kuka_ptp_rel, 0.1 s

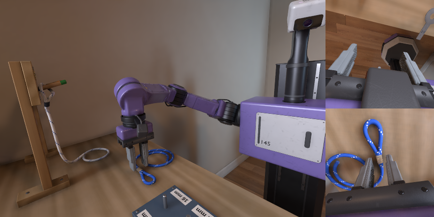R joints 120 35 69 67 73 119 -95, 598 -254 28, 0 0 -100, 99 -12 0, 28. L joints 168 -13 -33 88 52 -108 3, 443 364 155, 0 0 -100, 0 -100 0, 94. Torso joints 451. Base. Camera 805 132 284, -62 -75 -21, -76 65 -8

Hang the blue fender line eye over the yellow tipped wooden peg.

R: PTP_REL {A1 -0.23, A2 0.23, A3 0.02, A4 0.44, A5 -0.03, A6 -0.40, A7 0.35}
L: PTP_REL {A1 0.07, A2 -0.04, A3 0.00, A4 0.06, A5 0.00, A6 0.00, A7 -0.01}
